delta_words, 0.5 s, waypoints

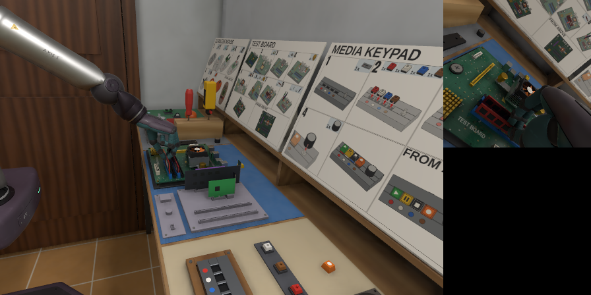R -144 318 689, 14 99 -3, 92 -12 38, 0, tips 15 40 124, 23 54 125, 8 52 125, -10 43 56, -22 42 51. Base. Camera 372, 2 38 92, 100 -6 0

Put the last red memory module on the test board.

R right 1 down 5 near 2 tipaway 4 tipleft 1t503519492i498491496m498488493r500500500l501499501 B500500500
